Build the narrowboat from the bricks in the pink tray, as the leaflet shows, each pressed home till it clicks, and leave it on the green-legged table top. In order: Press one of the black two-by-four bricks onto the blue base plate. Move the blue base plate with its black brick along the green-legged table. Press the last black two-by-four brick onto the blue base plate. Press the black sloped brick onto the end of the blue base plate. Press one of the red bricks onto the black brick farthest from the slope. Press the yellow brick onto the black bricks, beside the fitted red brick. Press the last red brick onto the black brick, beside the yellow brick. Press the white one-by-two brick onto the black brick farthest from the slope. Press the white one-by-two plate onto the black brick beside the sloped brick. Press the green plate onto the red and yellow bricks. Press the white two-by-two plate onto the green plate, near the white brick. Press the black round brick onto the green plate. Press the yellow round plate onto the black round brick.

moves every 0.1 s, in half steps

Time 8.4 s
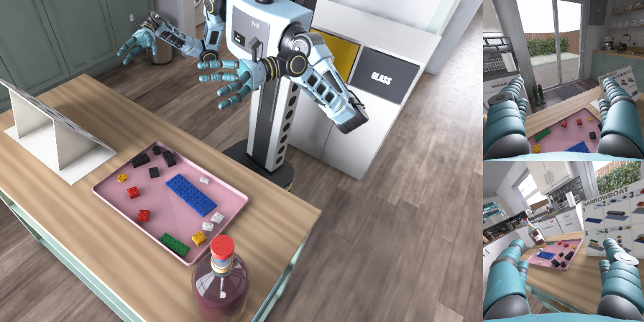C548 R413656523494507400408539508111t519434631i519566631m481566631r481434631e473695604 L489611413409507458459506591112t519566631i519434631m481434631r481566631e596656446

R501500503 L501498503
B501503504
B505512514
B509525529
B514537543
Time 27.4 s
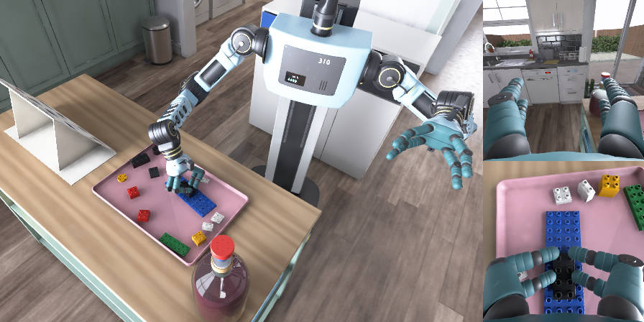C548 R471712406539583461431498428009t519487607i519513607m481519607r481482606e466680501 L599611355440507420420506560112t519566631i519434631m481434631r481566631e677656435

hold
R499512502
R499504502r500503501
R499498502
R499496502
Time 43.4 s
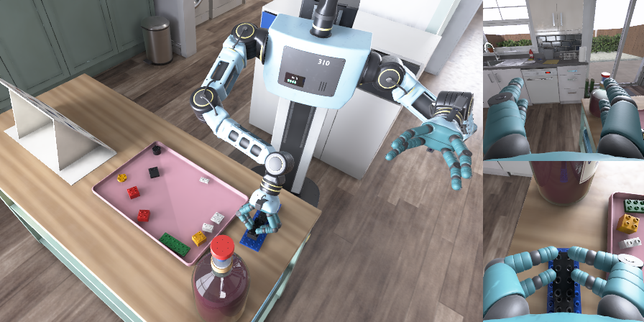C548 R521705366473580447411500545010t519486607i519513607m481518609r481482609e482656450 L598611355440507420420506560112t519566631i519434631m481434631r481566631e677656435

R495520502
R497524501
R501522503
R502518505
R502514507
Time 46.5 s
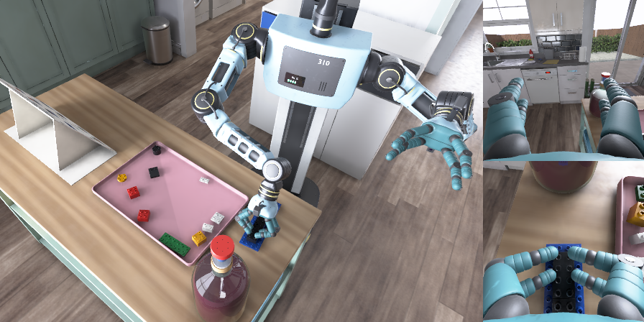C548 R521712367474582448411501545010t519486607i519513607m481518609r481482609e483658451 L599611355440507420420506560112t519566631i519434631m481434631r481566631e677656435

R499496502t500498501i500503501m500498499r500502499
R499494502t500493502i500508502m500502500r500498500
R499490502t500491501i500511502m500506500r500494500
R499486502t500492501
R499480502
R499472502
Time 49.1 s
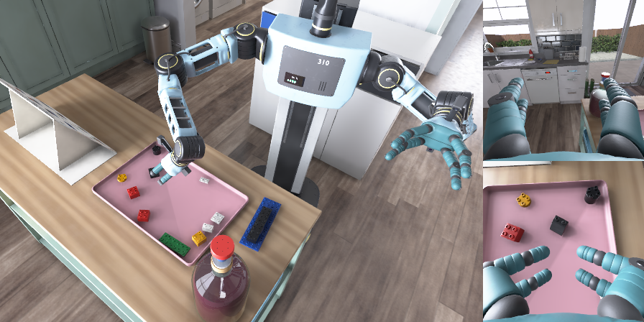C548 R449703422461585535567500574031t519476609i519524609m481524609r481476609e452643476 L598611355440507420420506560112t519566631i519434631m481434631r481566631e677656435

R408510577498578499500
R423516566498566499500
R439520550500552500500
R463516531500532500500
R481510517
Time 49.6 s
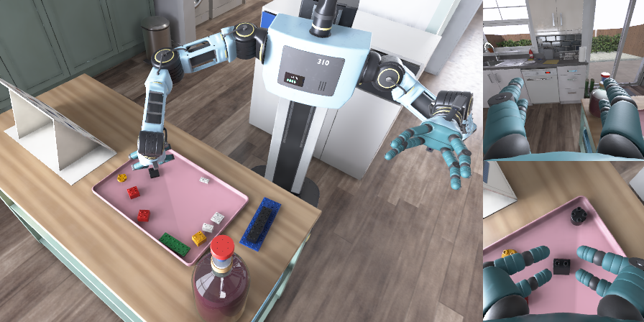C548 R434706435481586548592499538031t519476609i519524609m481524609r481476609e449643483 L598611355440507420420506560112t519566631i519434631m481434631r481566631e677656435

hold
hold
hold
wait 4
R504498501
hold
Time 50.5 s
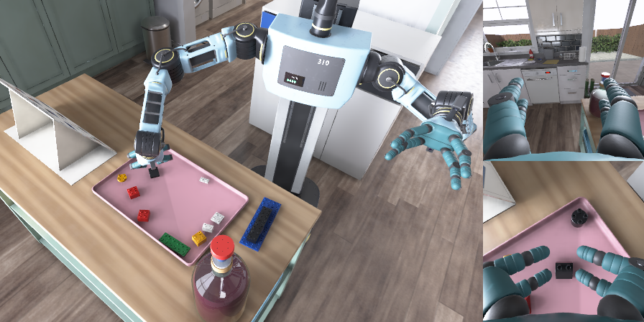C548 R433706435481586548593500536031t519476609i519524609m481524609r481476609e448643484 L598611355440507420420506560112t519566631i519434631m481434631r481566631e677656435

hold
hold
hold
R504510499
R504522499
R504534499
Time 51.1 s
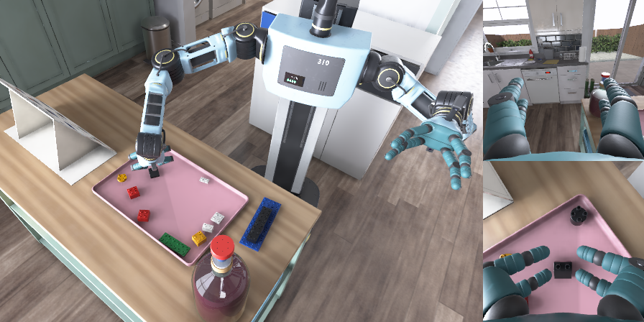C548 R434708435481586548593500536031t519476609i519524609m481524609r481476609e449644483 L598611355440507420420506560112t519566631i519434631m481434631r481566631e677656435

R504536501
R503530499
R503520499t500505500i500494500m500494500r500506500
R502510501i500490500m500490500r500510500
R501504503t500505500i500495500m500495500r500505500
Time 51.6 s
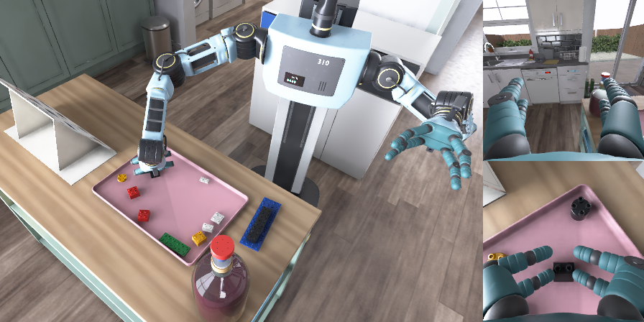C548 R434713435481586548593500536022t519480609i519518609m481519609r481481609e450646482 L598611355440507420420506560112t519566631i519434631m481434631r481566631e677656435

Rt500505500i500495500m500495500r500499500
Rt500505500i500497500m500501500
Rt500501499i500498499m500498499r500503499
Rt500502498i500496498m500495498r500507498
Ri500496498m500494498r500508498
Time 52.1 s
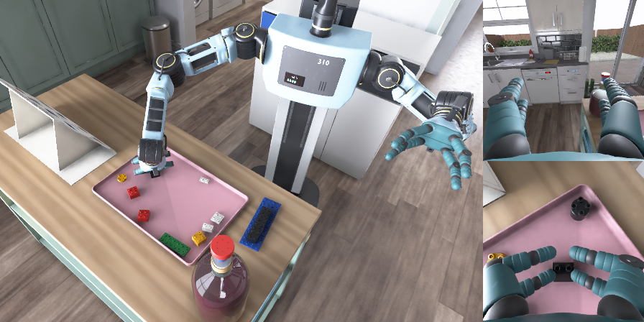C548 R434713435481586548593500536013t519484608i519514608m481518609r481481609e450646482 L598611355440507420420506560112t519566631i519434631m481434631r481566631e677656435

R499498504r500507498
R499492504
R499486504
R501472503
R501462503
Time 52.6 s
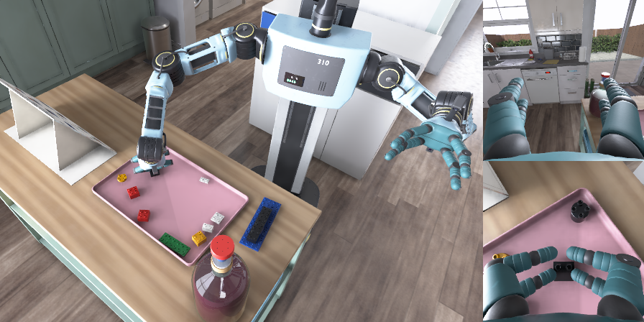C548 R434711435481586548593500536009t519485607i519511607m481518610r481482610e449645483 L598611355440507420420506560112t519566631i519434631m481434631r481566631e677656435

R501466503
hold
hold
hold
hold
R519482494500488500500
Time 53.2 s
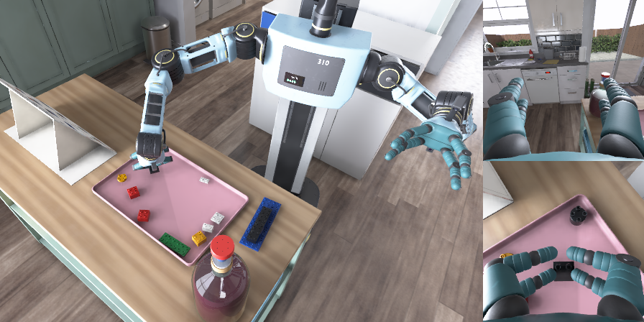C548 R434707435481586548593500536009t519485607i519511607m481518610r481482610e449644483 L598611355440507420420506560112t519566631i519434631m481434631r481566631e677656435

R539466486500474500500
R566460475500452500500
R589466466500436500500e504486484
R605476457500426500500e509482469
R612484453500420500500e513474458
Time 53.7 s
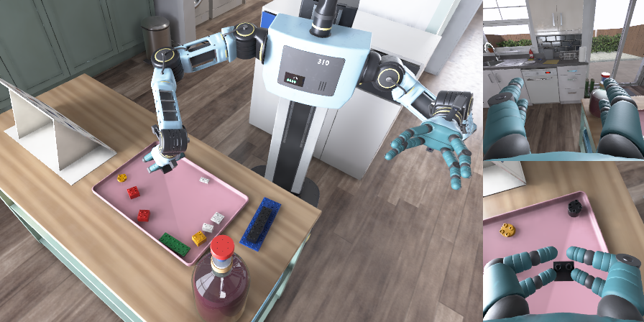C548 R447701429467586539577500564009t519485607i519511607m481518610r481482610e449641482 L598611355440507420420506560112t519566631i519434631m481434631r481566631e677656435

R618490451500418500500e518474449
R618492451500418500500
R619496452501418498500
R619496452501418498500
R622498450501418498500
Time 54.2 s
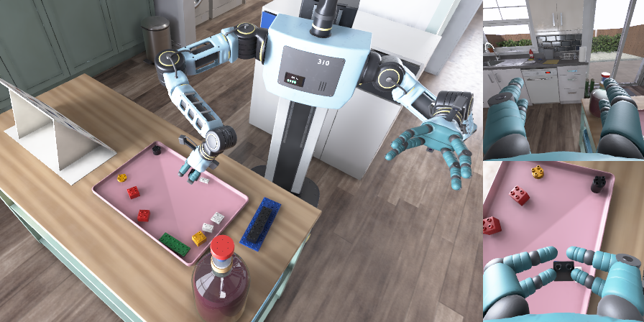C548 R470700418450585515529500596009t519485607i519511607m481518610r481482610e454638471 L598611355440507420420506560112t519566631i519434631m481434631r481566631e677656435

R625498449501416498500
R627500448501416498500
R627500448498416499500
R627500448498418499500
R629500449498418499500
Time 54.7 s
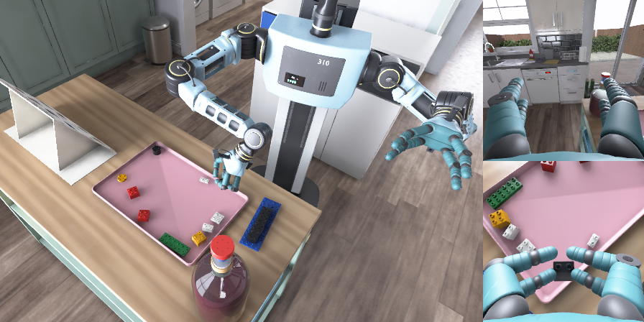C548 R496700407450585486471499596009t519485607i519511607m481518610r481482610e463638459 L598611355440507420420506560112t519566631i519434631m481434631r481566631e677656435

R631502449499418497500
R632506452499416497500
R631510454499418497500
R626512456499422497500e554496462
R607520464499434497500e548496468
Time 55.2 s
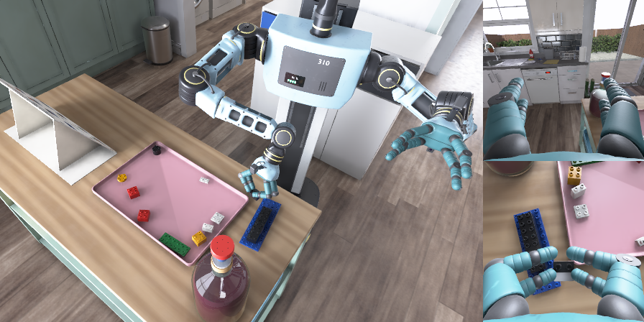C548 R523701396466586461424499565009t519485607i519511607m481518610r481482610e474638450 L599611355440507420420506560112t519566631i519434631m481434631r481566631e677656435

R580526472498448499500e538504478
R548522483499468497500
hold
hold
hold
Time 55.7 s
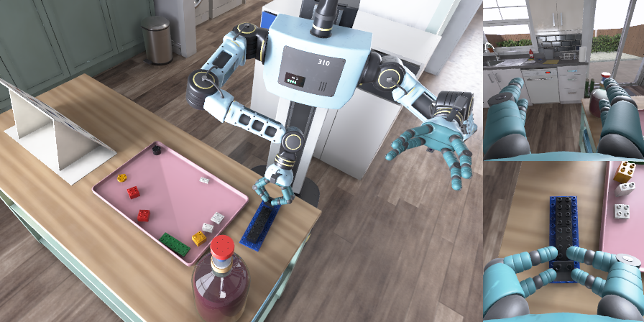C548 R534705392476586454411500546009t519486607i519511607m481518610r481482610e479639447 L598611355440507420420506560112t519566631i519434631m481434631r481566631e677656435

hold
R499500502500500500500
hold
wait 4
R497498503
hold
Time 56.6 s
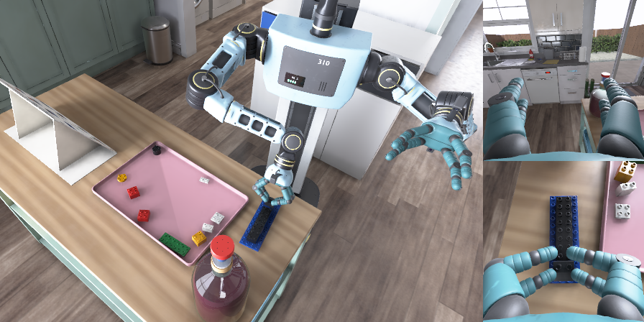C548 R534705392477586454411500546009t519486607i519511607m481518610r481482610e479639447 L599611355440507420420506560112t519566631i519434631m481434631r481566631e677656435

hold
hold
hold
R500498506492502504500
R498498510485502507500
R500502511485502507500
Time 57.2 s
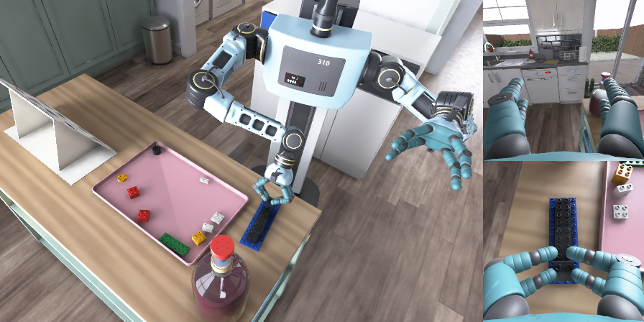C548 R534705393474583451411500546009t519486607i519511607m481518610r481482610e479639447 L598611355440507420420506560112t519566631i519434631m481434631r481566631e677656435

R499508508
R499518504
R499524502
R497524501
R498520499
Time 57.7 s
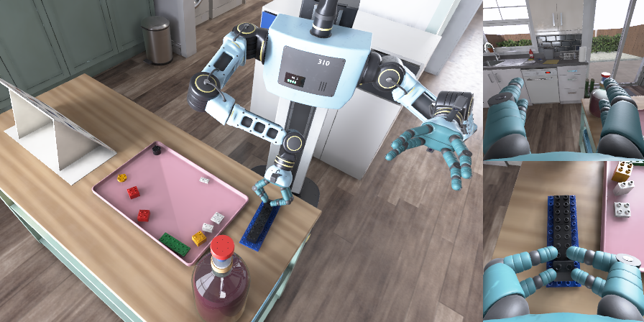C548 R533709393473581449411500547009t519486607i519511607m481518610r481482610e480641447 L598611355440507420420506560112t519566631i519434631m481434631r481566631e677656435

R496514499
R497510497
R499506497
R501504498
hold
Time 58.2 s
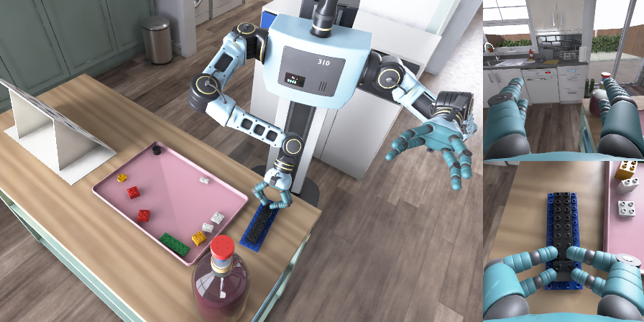C548 R533711392473581449411500547009t519486607i519511607m481518610r481482610e480642447 L598611355440507420420506560112t519566631i519434631m481434631r481566631e677656435

R497502503
R494500504
R492500505
R496500505
R499502504
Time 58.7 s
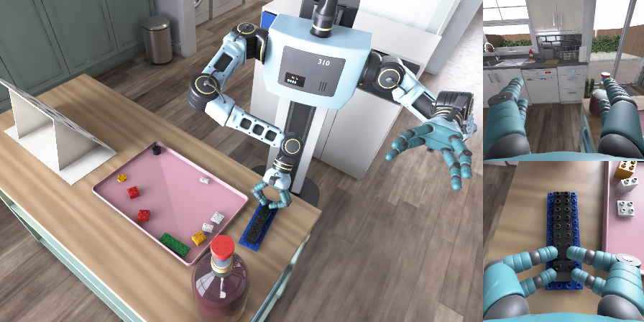C548 R533711392473581448411500546009t519486607i519511607m481518610r481482610e480642447 L598611355440507420420506560112t519566631i519434631m481434631r481566631e677656435

R501508503
R502512501
R502516501
R502520501
Rm500493497
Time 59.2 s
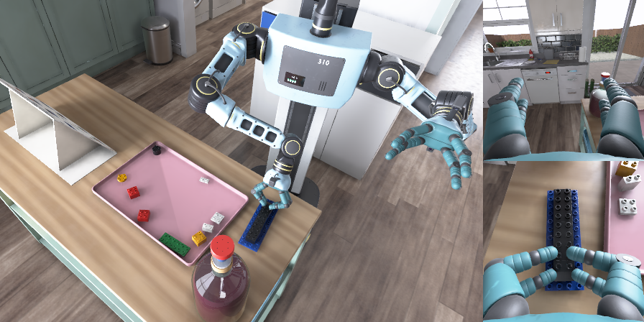C548 R533712392473581449411500546009t519486607i519511607m481519609r481483609e480642447 L598611355440507420420506560112t519566631i519434631m481434631r481566631e677656435

hold
R499504502
R498496499
R498494499
hold
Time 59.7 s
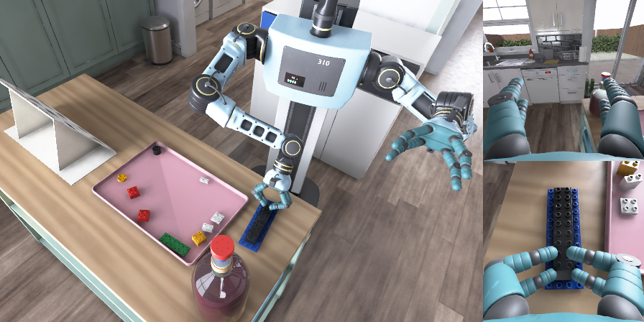C548 R533712392473582449411500546009t519486607i519511607m481518610r481482609e480643447 L599611354440507420420506560112t519566631i519434631m481434631r481566631e677656435

R499496502497500501500
hold
hold
hold
R499496502t500499500i500501500m500495497r500505497
Rt500496501i500506501m500499498r500501498
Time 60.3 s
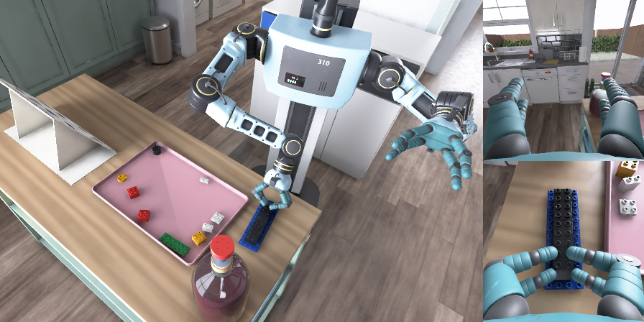C548 R533712392473581448411500546010t519485607i519512607m481518610r481482610e481642447 L599611355440507420420506560112t519566631i519434631m481434631r481566631e677656435

R499492502t500492502i500511502m500504499r500496499
R499492502t500492501i500512502m500506499r500494499
R499488504t500494501m500506500r500494500
R499482504
R499470504
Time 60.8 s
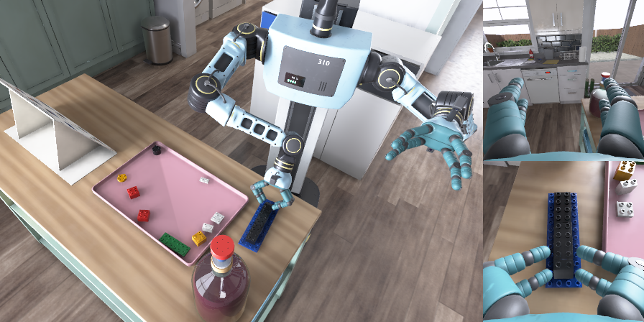C548 R533710392473581448411500546031t519476609i519523609m481524609r481477609e480642447 L598611355440507420420506560112t519566631i519434631m481434631r481566631e677656435

R496462501
R475460498500498500500
R451464495497494501500
R416474491497490501500
R390480488496486501500
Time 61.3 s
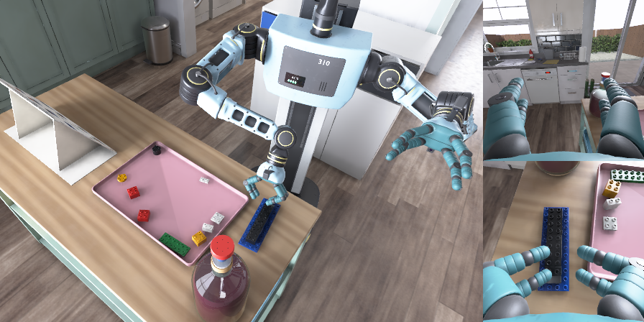C548 R525703391475580446410500543032t519476609i519524609m481524609r481476609e474637450 L599611355440507420420506560112t519566631i519434631m481434631r481566631e677656435

R372488484496484501500
R366490483495482502500
R364494483495482502500
R364494483495482502500e431480586
R364496483495482502500e440480585
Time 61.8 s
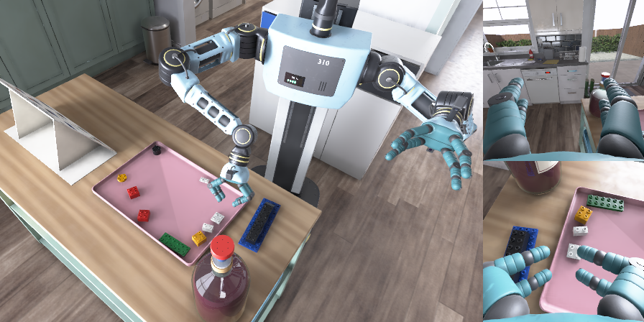C548 R498701387481579441405500531032t519476609i519524609m481524609r481476609e456633466 L598611355440507420420506560112t519566631i519434631m481434631r481566631e677656435

R363496485495482502500e449482582
R363498485495482502500e457486578
R361498484495482502500
R363498485494482500500
R363500485493482502500
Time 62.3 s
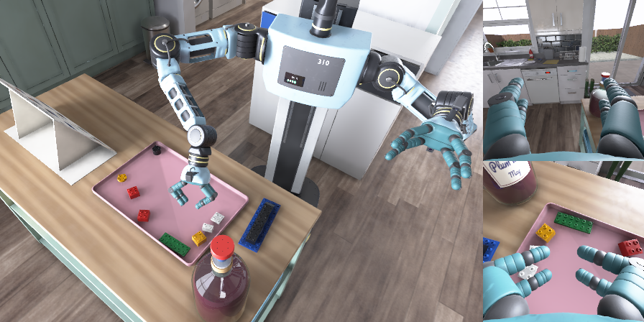C548 R471701383488577437402500519032t519476609i519524609m481524609r481476609e448630481 L598611355440507420420506560112t519566631i519434631m481434631r481566631e677656435

R364500483494482500500
R364502483495482502500
R366504483496482501500
R371506485493484502500
R390512488493486502500
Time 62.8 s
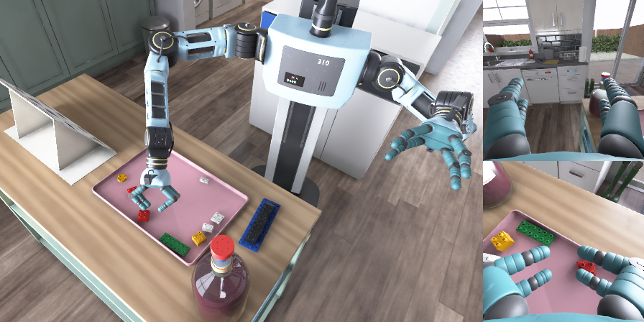C548 R444703379496574433400501506032t519476609i519524609m481524609r481476609e446630486 L598611355440507420420506560112t519566631i519434631m481434631r481566631e677656435

R414516490493490502500
R447514494e505516487
hold
R493502502499498502500
hold
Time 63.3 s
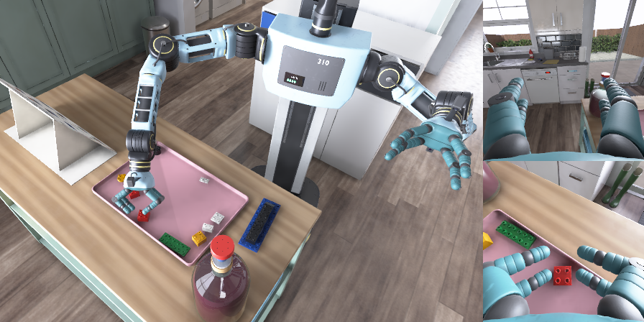C548 R435705378498573432400500503032t519476609i519524609m481524609r481476609e447632485 L598611355440507420420506560112t519566631i519434631m481434631r481566631e677656435

hold
hold
R502500501
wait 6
R504498501
hold
hold
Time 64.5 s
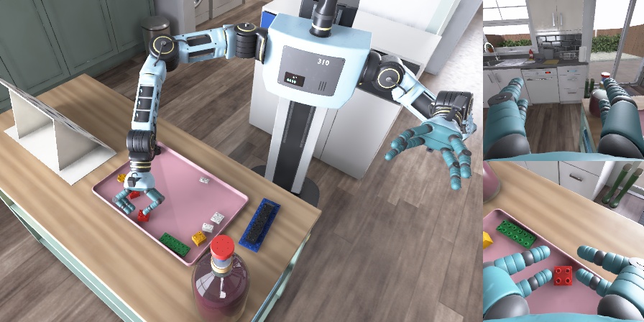C548 R435705378498573432400500502032t519476609i519524609m481524609r481476609e447632485 L598611355440507420420506560112t519566631i519434631m481434631r481566631e677656435

hold
hold
R502510505
R504522506
R504534506
R503534503500502500500
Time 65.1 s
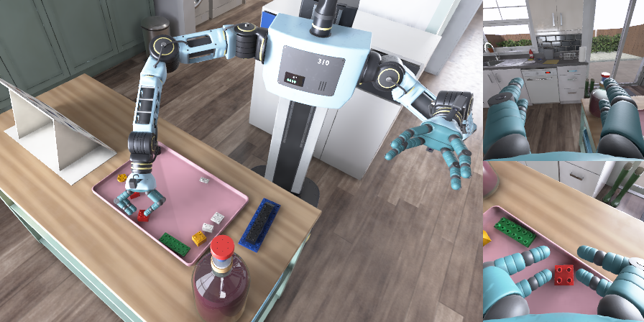C548 R436708379498573432400500502032t519476609i519524609m481524609r481476609e447633484 L598611355440507420420506560112t519566631i519434631m481434631r481566631e677656435

R502528505
R501518504t500505500i500494500m500494500r500506500
R501510504i500490500m500490500r500510500
R501506503t500505500i500495500m500495500r500505500
Rt500505500i500495500m500495500r500505500
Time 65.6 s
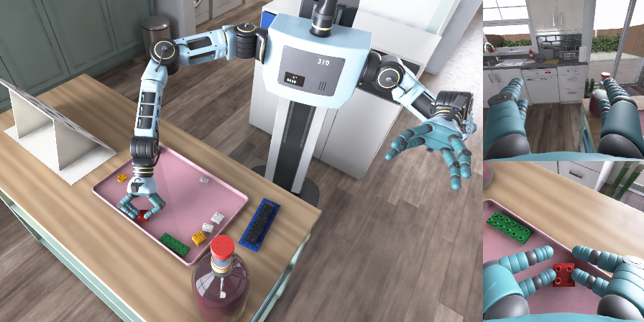C548 R436712379498573432400500503020t519481609i519517609m481518609r481482609e447635483 L598611355440507420420506560112t519566631i519434631m481434631r481566631e677656435

Rt500505500i500497500m500499500r500501500
Rt500500499i500498499m500498499r500502499
Rt500500498i500497498m500495497r500504497
R502500501i500497498r500505497
R502498501t500502499i500497498m500493497r500506497
R502492501
R504482501
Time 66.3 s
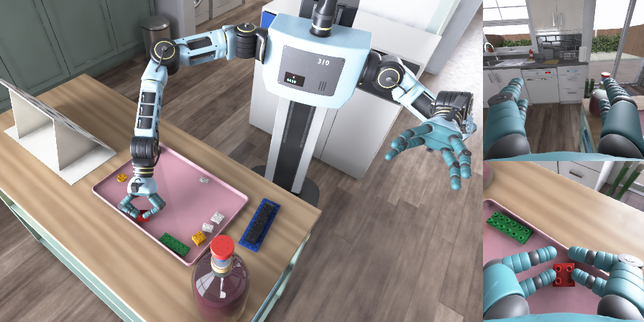C548 R436712379498573432400500503011t519485607i519513607m481518609r481482609e447635483 L598611355440507420420506560112t519566631i519434631m481434631r481566631e677656435

R513464500i500499500
R529448498500504500500
R561444495500508500500
R595448490500514500500e499472496
R620462486500518500500
